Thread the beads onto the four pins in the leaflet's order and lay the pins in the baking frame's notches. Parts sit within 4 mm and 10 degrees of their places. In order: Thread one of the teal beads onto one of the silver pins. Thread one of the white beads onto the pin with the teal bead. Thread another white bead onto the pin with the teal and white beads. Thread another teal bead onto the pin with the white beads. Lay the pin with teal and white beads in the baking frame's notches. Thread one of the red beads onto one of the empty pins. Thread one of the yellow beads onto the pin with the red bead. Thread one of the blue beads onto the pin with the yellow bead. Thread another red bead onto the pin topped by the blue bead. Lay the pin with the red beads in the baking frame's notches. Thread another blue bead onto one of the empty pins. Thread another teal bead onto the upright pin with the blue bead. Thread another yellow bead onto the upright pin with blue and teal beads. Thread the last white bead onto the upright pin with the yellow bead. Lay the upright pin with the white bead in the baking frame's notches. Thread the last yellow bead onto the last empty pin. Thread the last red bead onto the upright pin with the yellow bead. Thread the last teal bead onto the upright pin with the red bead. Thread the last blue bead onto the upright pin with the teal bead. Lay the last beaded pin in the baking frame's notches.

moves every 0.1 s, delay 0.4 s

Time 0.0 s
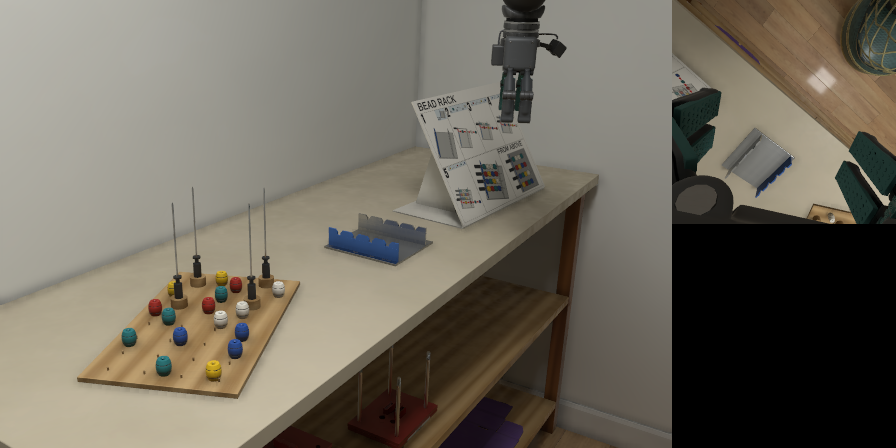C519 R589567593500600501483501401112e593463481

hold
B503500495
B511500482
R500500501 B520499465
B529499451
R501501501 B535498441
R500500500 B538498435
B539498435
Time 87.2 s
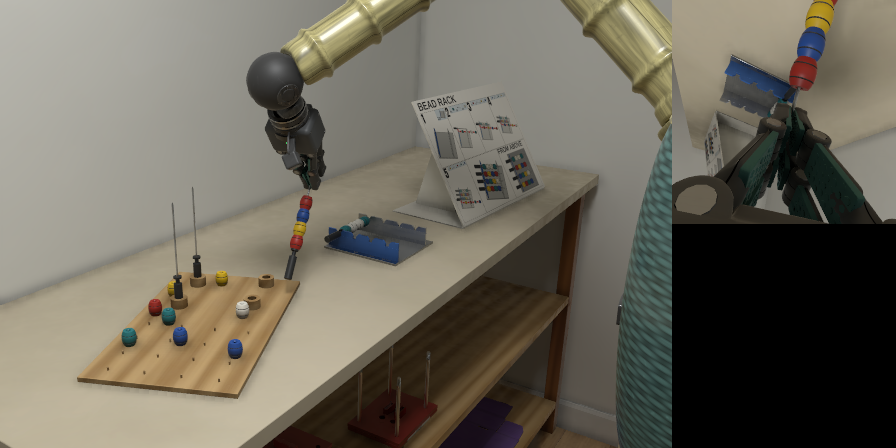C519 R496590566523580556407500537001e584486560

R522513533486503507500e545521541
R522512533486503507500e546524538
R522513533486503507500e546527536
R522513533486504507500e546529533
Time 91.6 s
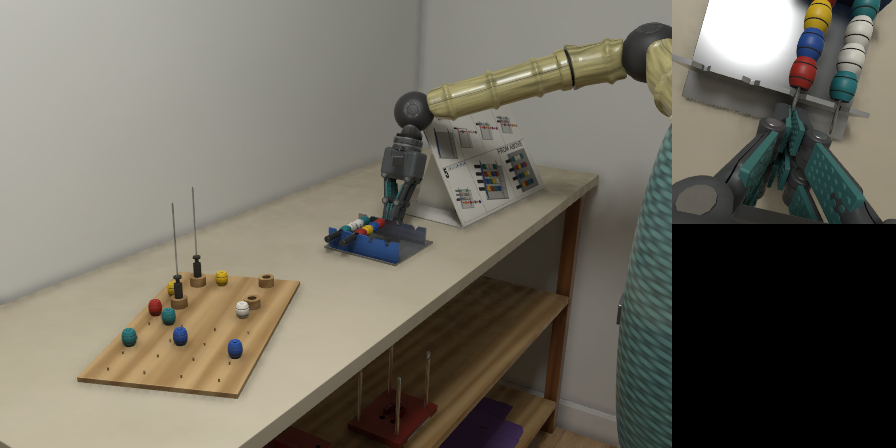C519 R536631626482595474417500556001e660540619

hold
hold
hold
R500489499
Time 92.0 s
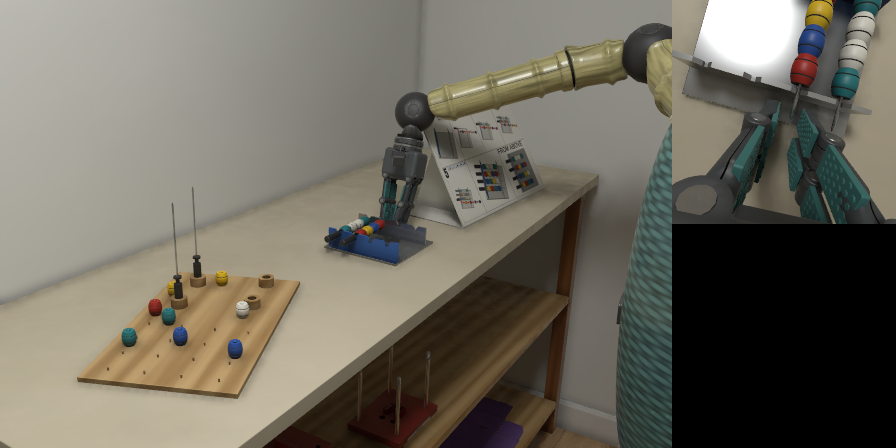C519 R537631626482595474417500556020e660541619

R500476499
R499464497501499500500
R498459494e503487496
R493467484501496499500e496488497
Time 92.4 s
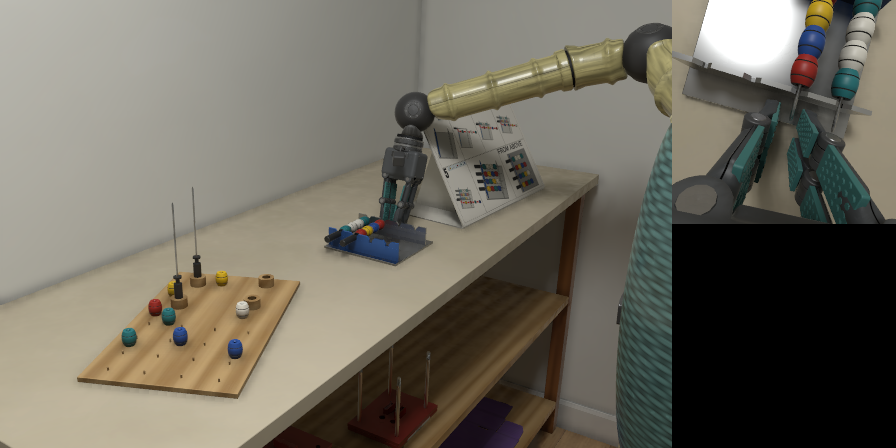C519 R537631626482595474417500556020e660541619

R488480473501493498503e487488497
R481490463502491498500e478486496
R479496457502490499500e473484495
R478498453502489499500e471485495
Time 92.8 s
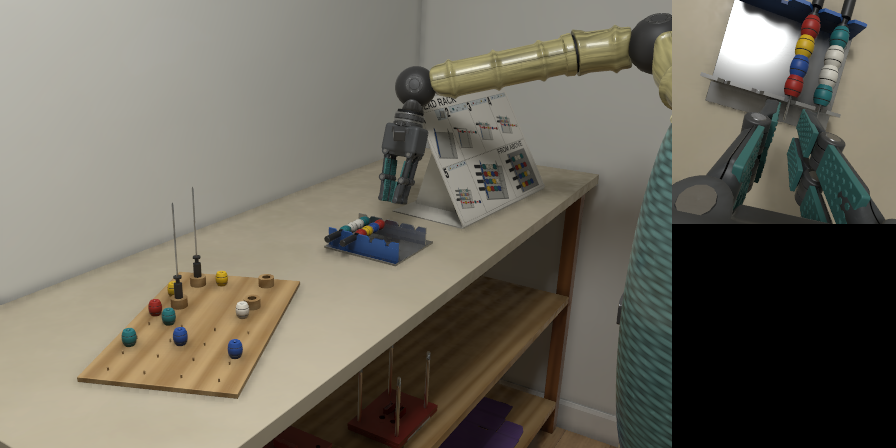C519 R536615625482595475417499555020e662536618

R478499453503488499500e469485494
R478500454503488499500e468486493
R478499454502489499500e467487492
R478498454502489499503e466487491
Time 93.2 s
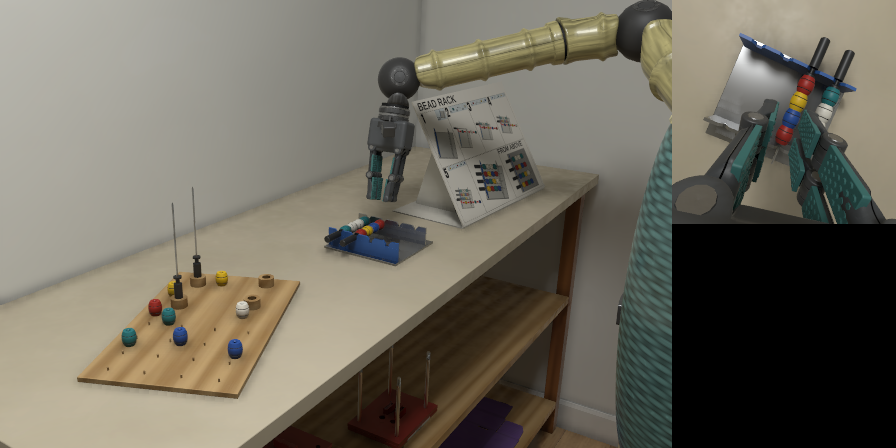C519 R528612608488596476410500543023e654530616

R478498453503488499500e465487489
R479499453503489500500e464488488
R478499454502489500500e464489487
R479498455502489500500e463489485
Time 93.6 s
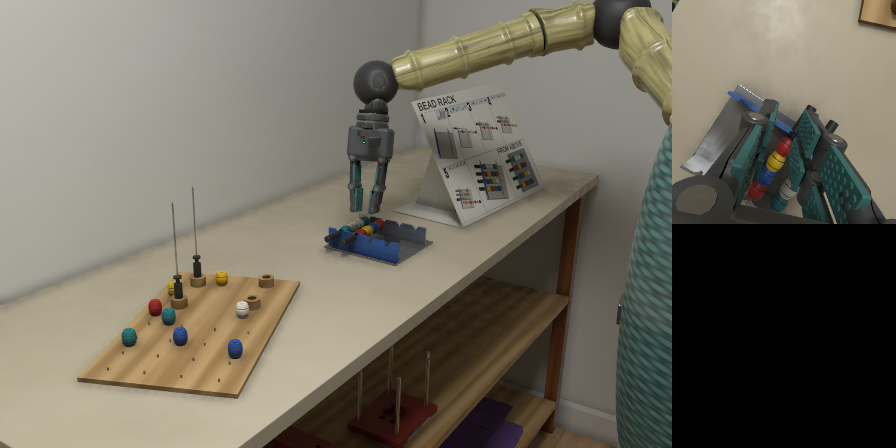C519 R519611588494597478404500527023e640523613

R478499454503489500503e463490483
R478499453503488500500e462490482
R478499453502488500500e462491481
R478498454502489501500e462492479
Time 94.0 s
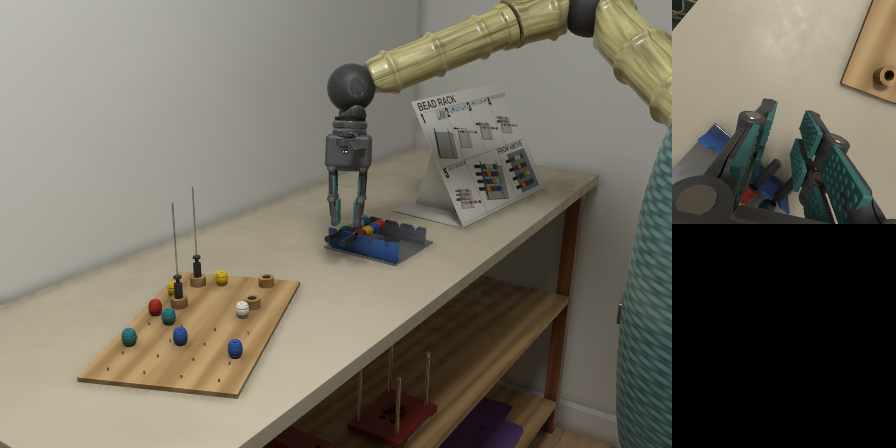C519 R509611568498598482400500510026e624518607

R478499455503489501500e463494478
R478499454503489501500e463494476
R478499454503489501503e464495475
R478499455503489501500e464496473
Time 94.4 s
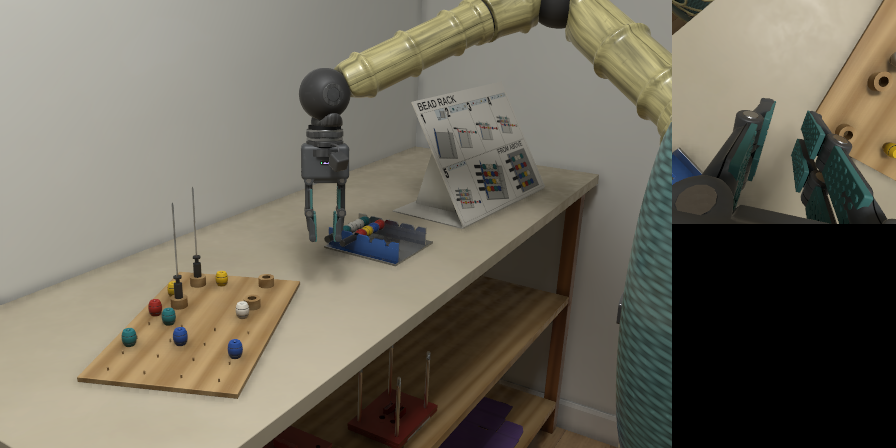C519 R500611548501599486400500492029e607513599

R478499455502488501500e465497472
R478499454502488501500e465498471
R478498454502489501500e467498470
R479499454503489502500e468499469
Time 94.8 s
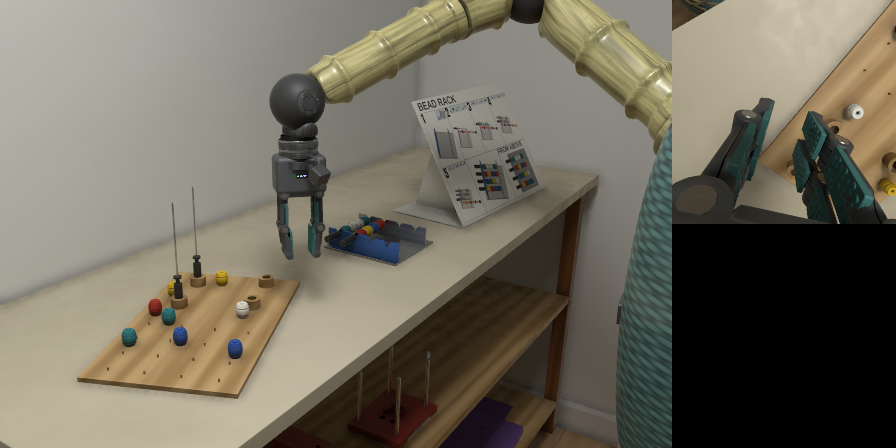C519 R490610528502600491403500476032e590510588

R478499454503489502503e469501469
R478499455502489502500e470502468
R480499458502490502500e474502469
R485499467502492502500
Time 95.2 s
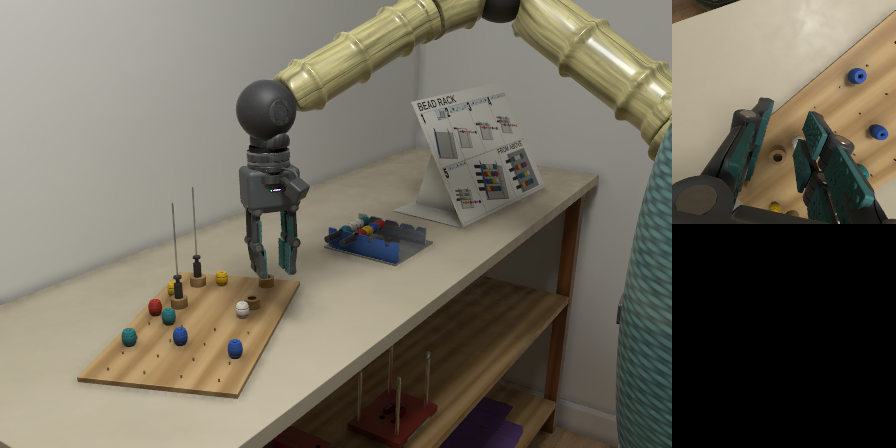C519 R480610509503600495409501459032e575509575

R490499477501494501500
R495499489
hold
hold
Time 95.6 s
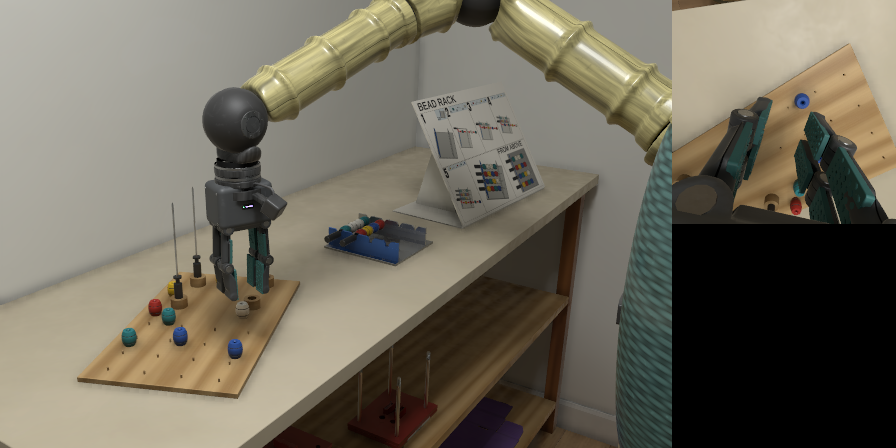C519 R472609490501600500416501445035e562510561

hold
hold
R500500500
R500500501
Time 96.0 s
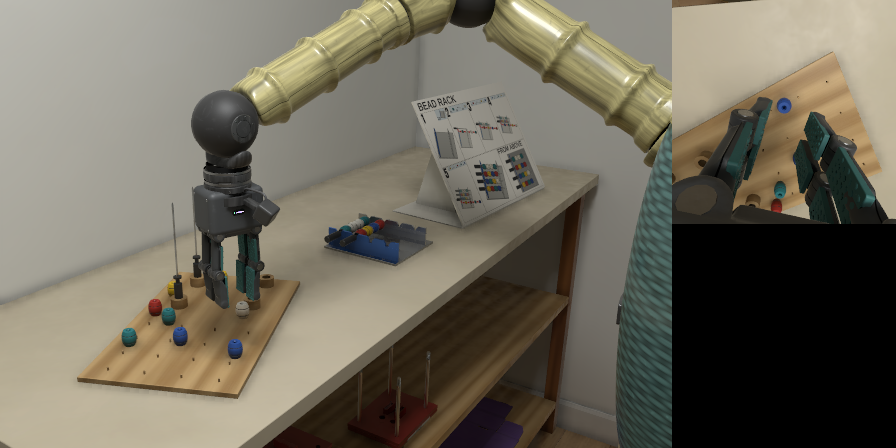C519 R470609486500600500418500442035e558510556

hold
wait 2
R500512499
R500525499e493513502
R500538500e489519502
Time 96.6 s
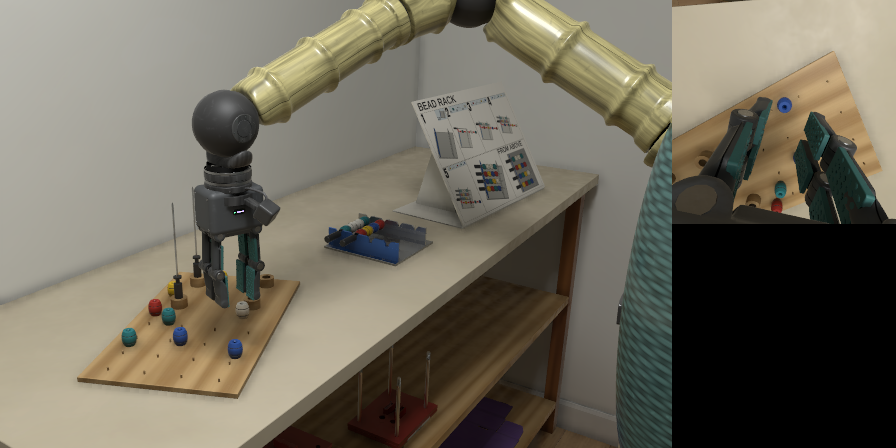C519 R470609486500600500418500442035e558510556

R500544501e488520501
R500536500e490516499
R500523499e494511499
R500511500
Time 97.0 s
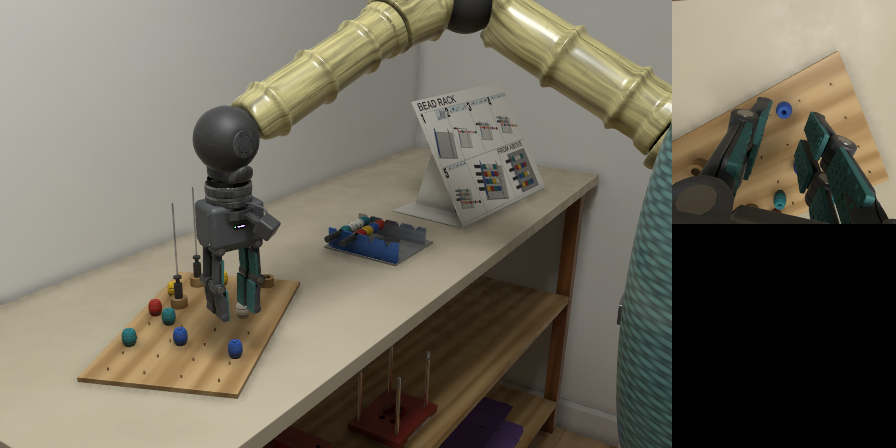C519 R470616486500600500418500442035e557513556

R501505500
hold
hold
R500499500500500500465
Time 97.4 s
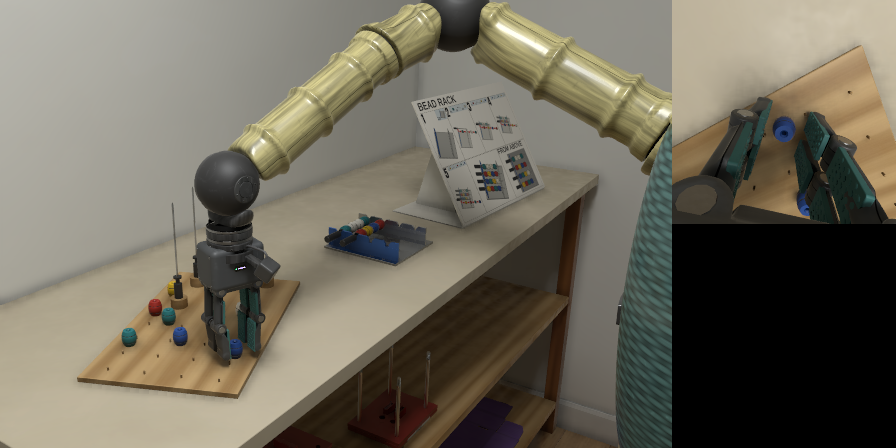C519 R470630486500600500418500442035e553520556

hold
hold
hold
hold
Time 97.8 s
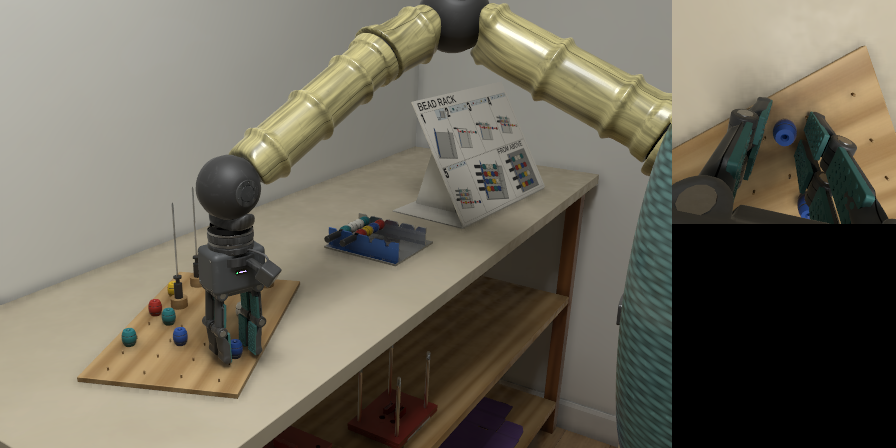C519 R470631486500600500418500442034e552520556

hold
R499490502
R497479507
R493469517e512490510
R490466528e514493515
R487467537e515494517
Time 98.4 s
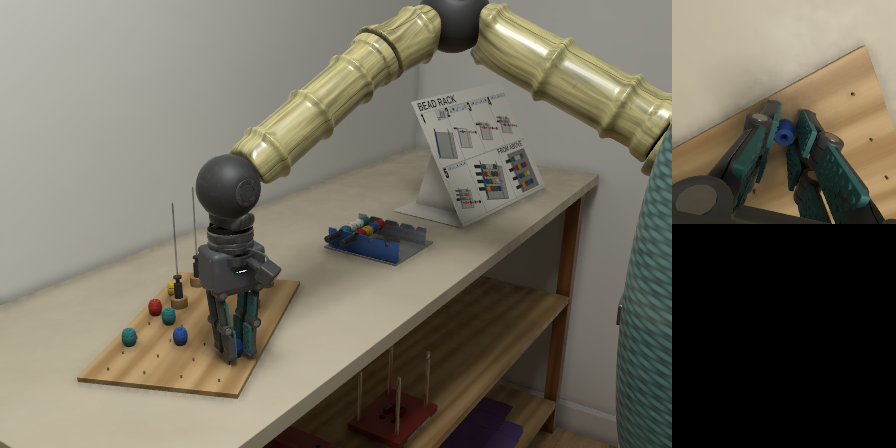C519 R470630486500600500418500442018e552520556

R485469540e514496515
R484471540e512497513
R484472541e511498512
R484472541e509498510
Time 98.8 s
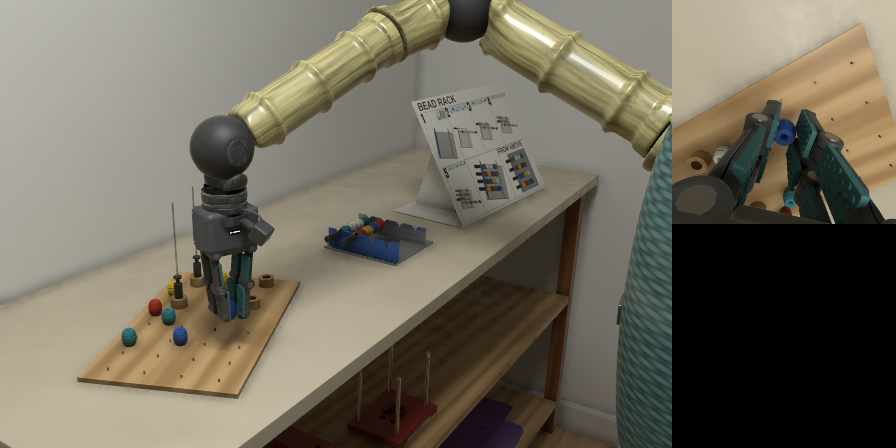C519 R466617495500600500418500442018e557516560

R485472541e508499509
R485472541e507499507
R485472540e505500505
R484471541e504500504
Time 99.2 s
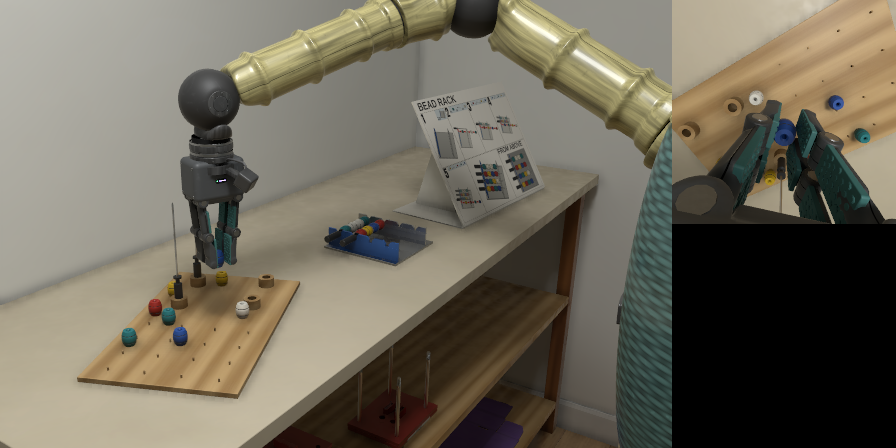C519 R459604513500600500418500442018e562515566

R484471541e502500502
R485473540e500501500
R485474537e498502498
R488480529
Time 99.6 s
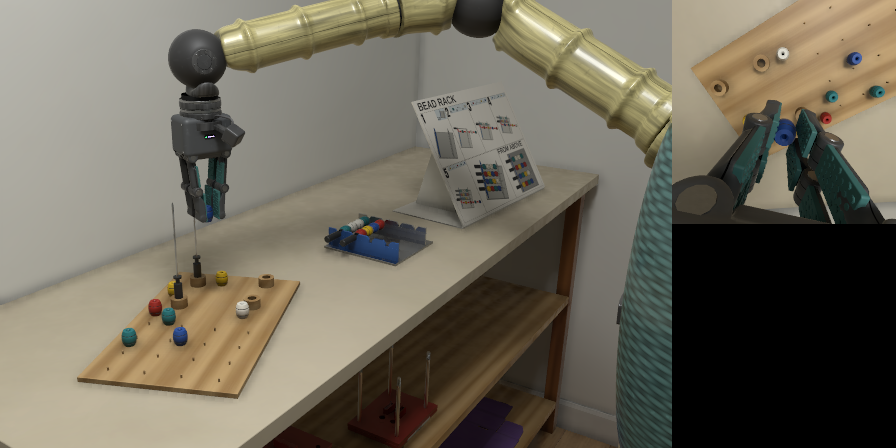C519 R453592531500600500418500442018e565515569

R493487519
R497493509
hold
hold
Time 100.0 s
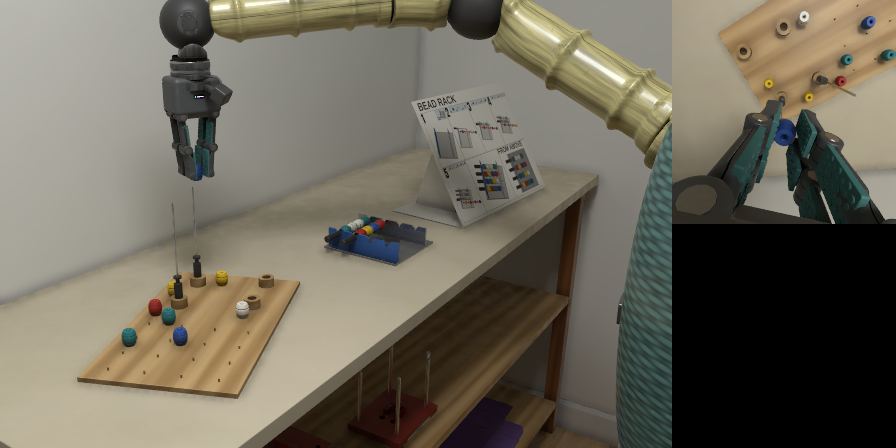C519 R446580548501600499418500442018e565516570

hold
hold
R499509496
R498518493
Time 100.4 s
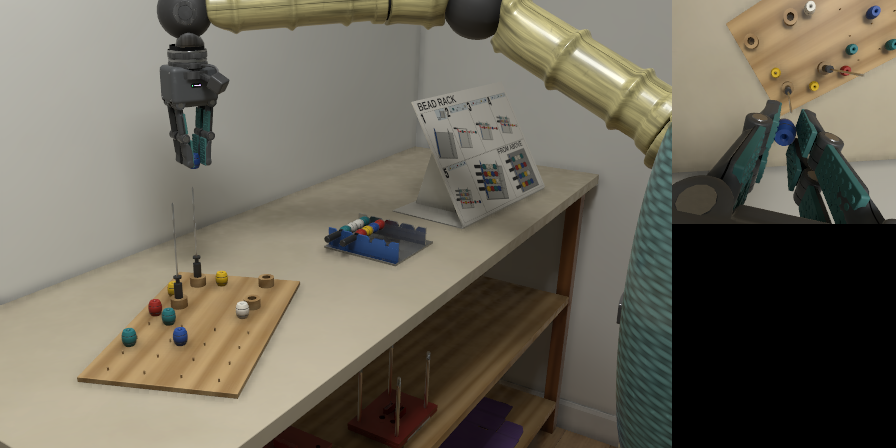C519 R445578552500600500418500442018e564516569

R498521494
R499518498500500501500
R500523500e499511507
R500532500e498516508
R499543500e496519507
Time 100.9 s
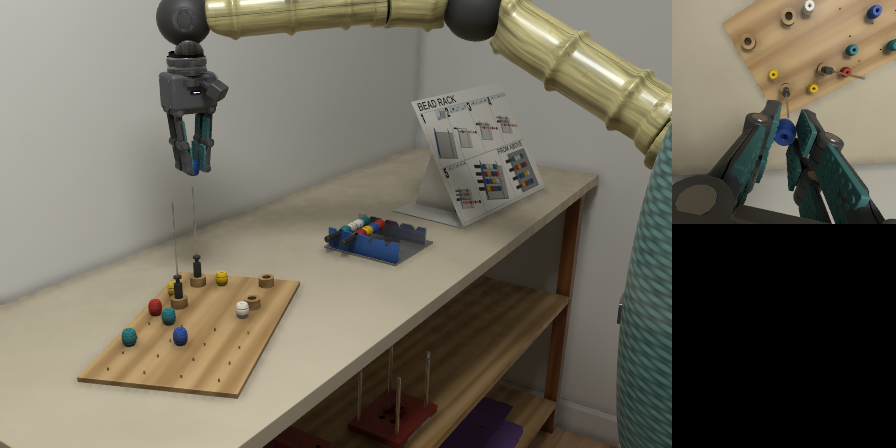C519 R444582550501600500418501442018e563517569

R499546500e495519506
R501538499e496515505
R501526500500500500518e497511504
R500513500
